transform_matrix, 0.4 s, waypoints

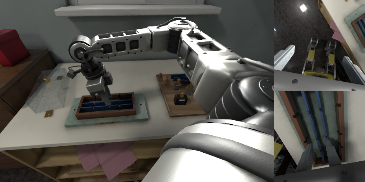R 411 -219 82, -12 -15 -98, 76 -64 0, 28. L 360 99 379, 0 0 -100, 0 -100 0, 110. Base. Head -46 42. Camera 98 -60 423, 52 -53 -67, -72 -70 0
right matrix: 0.633 0.765 -0.118 0.411 0.751 -0.644 -0.147 -0.219 -0.188 0.004 -0.982 0.082; gripper: 0.028
left matrix: 1.000 0.001 0.000 0.360 0.001 -1.000 0.000 0.099 0.000 0.000 -1.000 0.379; gripper: 0.110
base: 0.000 0.000 0.000
head: -0.802 0.732

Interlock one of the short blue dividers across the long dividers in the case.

right matrix: 0.651 0.755 -0.077 0.365 0.751 -0.655 -0.084 -0.365 -0.113 -0.003 -0.994 0.112; gripper: 0.040
head: -0.800 0.732
